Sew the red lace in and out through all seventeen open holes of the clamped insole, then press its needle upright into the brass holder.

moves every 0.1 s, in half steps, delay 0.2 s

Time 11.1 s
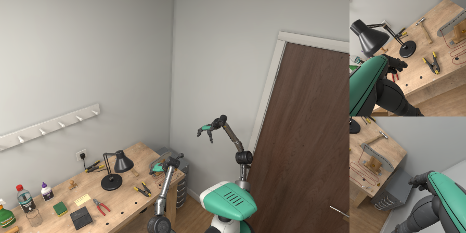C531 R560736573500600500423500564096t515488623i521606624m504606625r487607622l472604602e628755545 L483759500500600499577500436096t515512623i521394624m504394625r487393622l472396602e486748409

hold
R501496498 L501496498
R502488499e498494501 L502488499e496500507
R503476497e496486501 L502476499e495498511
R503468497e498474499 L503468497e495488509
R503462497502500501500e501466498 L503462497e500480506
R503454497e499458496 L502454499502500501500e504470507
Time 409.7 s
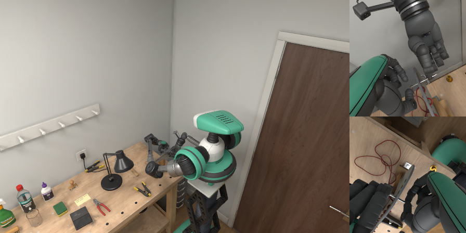C531 R493806601423536447526593527000t518538606i520551608m507546562r490543556l478542550e598792588 L484803611518598493431507428007t518469607i518437607m507456574r490460566l479460559e470763518

R525490486512488501500 L457478468491468504500e471492455
R522486494518484501500 L455478467493466504500
R522484502522480502500 L455478467492464506500
R521482508524476502500 L457480466494462507500
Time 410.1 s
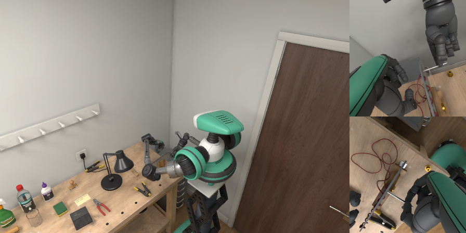C531 R498805599427541445523590536000t518538606i519551608m507546562r490543556l478542550e603792589 L475798605517598491448501414007t518469607i518437607m507456574r490460566l479460559e465762509

R518482509526474503500 L457480466496462507500
R516482509526474505500 L458482464498462508500
R516482509526474505500 L458480464498462508500
R518480509525472507500 L462478463496462507500
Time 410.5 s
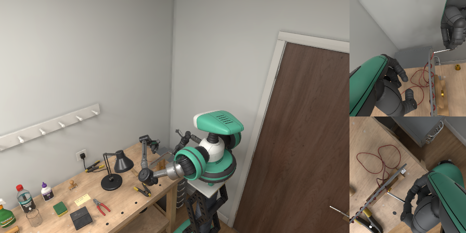C531 R502802600435549442515583554000t518538606i520551608m507546562r490543556l478542550e606790593 L467794599515599492470497405007t518469607i518437607m507456574r490460566l479460559e462761501

R518480509527472507500 L467478462495462505500
R518482509527474507500 L477478461496462501500
R516482509527474507500 L487476455494464498500
R512480508527474507500 L499476452490466497500
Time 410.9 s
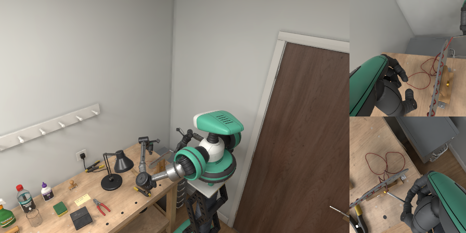C531 R506799602444557440499572570000t518538606i520551608m507546562r490543556l478542550e610787598 L459790591513599494498494400007t518469607i518437607m507456574r490460566l479460559e460759490

R504480507529476508500 L506474454489466495500
R496480507529476506500 L515478461488466491500
R490478506528476503500 L521482468487466488500
R485478502528478503500 L528488481485468488500
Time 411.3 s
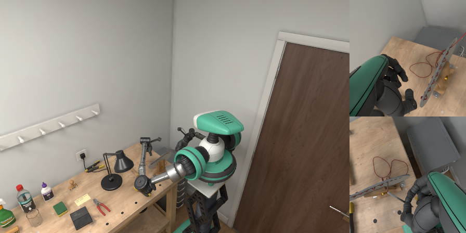C531 R508795604453568444480553582000t518538606i520551608m507546562r490543556l478542550e614783604 L460784581519598491525486404007t518469607i518437607m507456574r490460566l479460559e459757480

R482480504530480504500 L535496495483468487500
R481480503531480502500 L543504510481470487500
R479478501531480500500 L548508521480470488500
R479478501529482500500 L551510526482470491500
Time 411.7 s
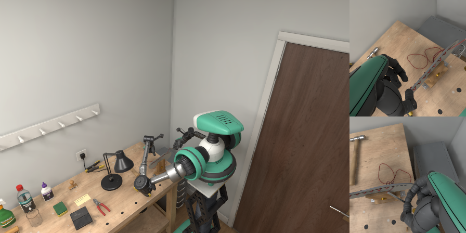C531 R505791604458577452468537587000t518538606i520551608m507546562r490543556l478542550e612781608 L466783578529595487543475413007t518469607i518437607m507456574r490460566l479460559e459757481

R479480501529482500500 L549512526484470491500
R478482496530482498500 L542510522487472494500
R479484492532482496500 L535508516490478497500
R478488488532482496500 L524504511494484498500
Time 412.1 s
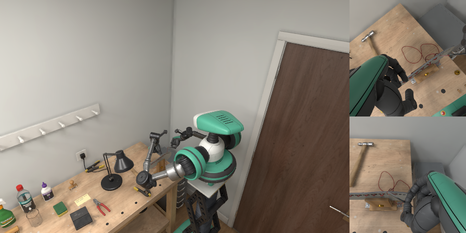C531 R500787605466588466454516588000t518538606i520551608m507546562r490543556l478542550e605779613 L478785584539590482559460430007t518469607i518437607m507456574r490460566l479460559e461760495

R479492484530480496500 L513504506496492499500
R479496480530480496500t502515492i504484488 L505500503
R479498478530480498500 L502500501
R481498478528480497500e477488510 L502500501500500500500
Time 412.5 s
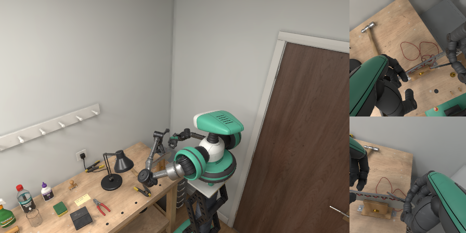C531 R497785603472594480444500583000t518538606i519551608m507546562r490543556l478542550e600777615 L481786585541589483564458436007t518469607i518437607m507456574r490460566l479460559e462761498

R485498479525480499500e480488511
R486498484519484499500
R491500487513488499500
R494500492508492500500
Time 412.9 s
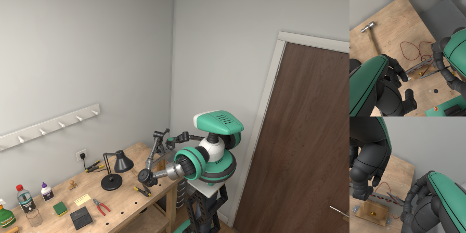C531 R493785599475597497432485572000t518538606i519550608m507546562r490543556l478542550e594775617 L481786585541589483564458436007t518469607i518437607m507456574r490460566l479460559e462761498

hold
hold
hold
hold
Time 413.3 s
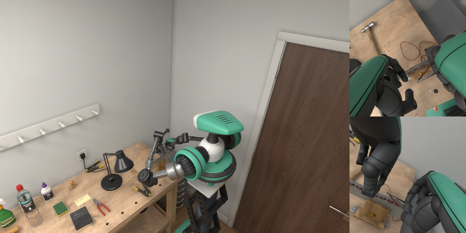C531 R492785598475597499430482569000t518538606i519550608m507546562r490543556l478542550e593775618 L481786585541589483564458436007t518469607i518437607m507456574r490460566l479460559e462761498

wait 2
L502498501
L507498506
L515498514498502501500
L520500520
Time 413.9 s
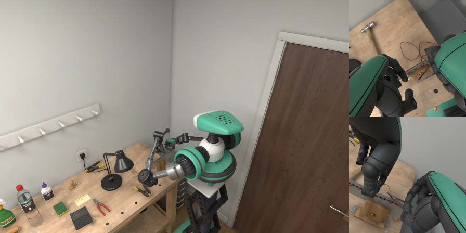C531 R492786598475597499430482569000t518538606i519550608m507546562r490543556l478542550e593775618 L482786586541589483564458436007t518469607i518437607m507456574r490460566l479460559e462761499

L521500520497502503500
L518500517499502502500
L513498512499502502500
R501498498
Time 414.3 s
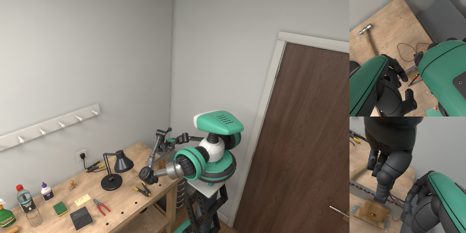C531 R492786598475597499430483569000t518538606i519550608m507546562r490543556l478542550e593775618 L486786590540590480564458435007t518469607i518437607m507456574r490460566l479460559e463761505

L502500501
L500500500
hold
hold
Lt500497500i500503500
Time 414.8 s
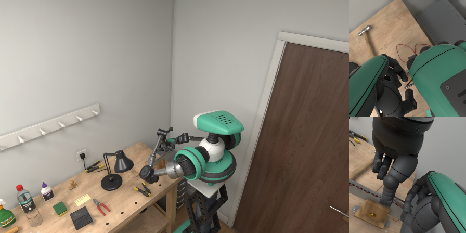C531 R492785598475597499430482569000t518538606i519550608m507546562r490543556l478542550e593775618 L487786590539590480564458435007t518469607i518437607m507456574r490460566l479460559e463761506

Lt500495500i501505501
hold
Rt501515491i504484486 Li501505500
Li500506500
Lt500499500i500505500
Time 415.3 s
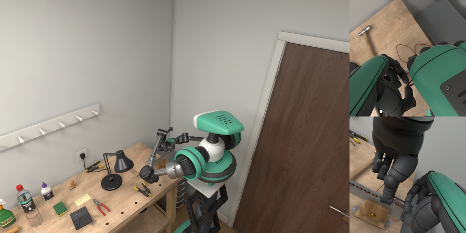C531 R492785598475597499430482569000t518538606i519550608m507546562r490543556l478542550e593775618 L487786590539590480564458435000t518464607i519442608m507456574r490460566l479460559e463761506

Lt500498500i501505500
Lt500497500
Lt500496500i500501499
Lt500497498i500504497
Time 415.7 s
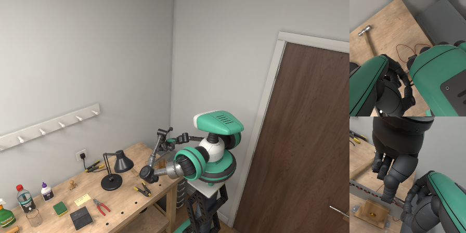C531 R492785598475597499430482569000t518538606i519550608m507546562r490543556l478542550e593775618 L487786590539590480564458435000t518463607i519448609m507456574r490460566l479460559e463761506

Lt500497497m500500498r500500499l500500499
Lt500496497i501506497m500500497r500499498
Lr500500497l500500498
Rt501510495i503488491 Lt501495497i502506496m500500498r500500497
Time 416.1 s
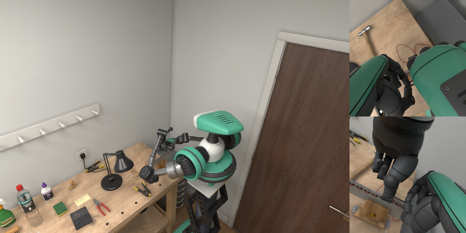C531 R492785598475597499430482569000t518538606i519550608m507546562r490543556l478542550e593775618 L487786590539590480564458435000t518462606i519448608m507456573r490460565l478460558e463761506

Rt500503499i501496498 Lt501494497i502507496m500500498r500499498l501500498
Rt500499500i500501500
Rt500498500 Lt500493496i498508494m500500498r500499499l500499498
Rt500498500i499502500 Lt500495498i496507495
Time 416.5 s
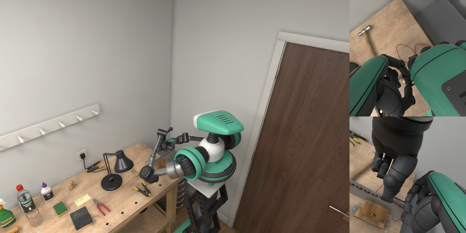C531 R492785598475597499430482569000t518538606i519551608m507546562r490543556l478542550e593775618 L486786590539590480564458435000t518462606i524449609m507456570r490459562l479460556e463761506

Rt500497500i499503500
Rt500493500i499509500m500500502r500499502l500499501
Rt500492502i499510500m500500504r500499504l500499503 Lt502494497i501507495
Rt500496500m500498507r500498507l501498506 Lt502493496
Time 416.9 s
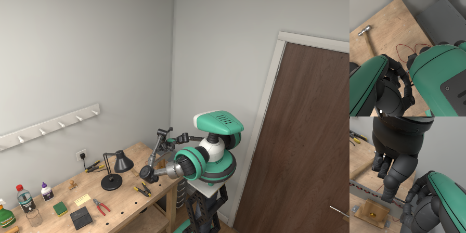C531 R492785598475597499430483569000t517535606i519554608m507546562r490543556l478542550e593775618 L487786590539590480564458435000t517462606i519449609m507456569r490459561l478459555e463761506

Rt500501500m500498508r500499506l500500504
Rm500499507l500500502 Lt501492495i501508494m500500499r499500499
Rt500502500r500500502l500500502
Rr500500502 Lt502490495i502509493r500500499
